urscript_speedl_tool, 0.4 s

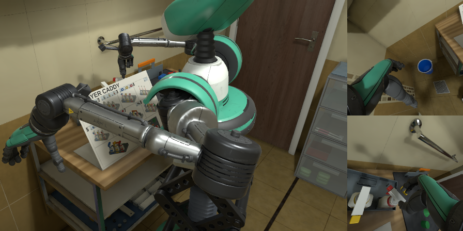R -231 586 1358, 1 100 0, -18 0 98, 28, tips 15 25 124, 24 68 125, 7 69 125, -10 41 58, -22 41 52. L -299 463 531, 1 100 0, 94 -1 -35, 96, tips 15 12 123, 21 -106 124, 4 -106 125, -12 -107 122, -28 -104 102. Base. Camera 797, 2 52 86, 100 -4 0

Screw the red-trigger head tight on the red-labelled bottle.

speedl(in_tool([-0.002, -0.002, 0.003, 0.02, -0.01, -2.02]), a=5) # right
rq_move(169) # right
set_thumb([0.000, 0.000, 0.000]) # right
set_index([0.000, 0.000, 0.000]) # right
set_middle([0.000, 0.000, 0.000]) # right
set_ring([0.000, -0.004, 0.014]) # right
set_little([0.002, -0.006, 0.011]) # right
speedl(in_tool([0.000, 0.000, 0.000, 0.00, 0.00, 0.00]), a=5) # left
rq_move(0) # left
set_thumb([0.000, 0.000, 0.000]) # left
set_index([0.000, 0.000, 0.000]) # left
set_middle([0.000, 0.000, 0.000]) # left
set_ring([0.000, 0.000, 0.000]) # left
set_little([0.000, 0.000, 0.000]) # left
set_base([0.000, 0.000, 0.000])
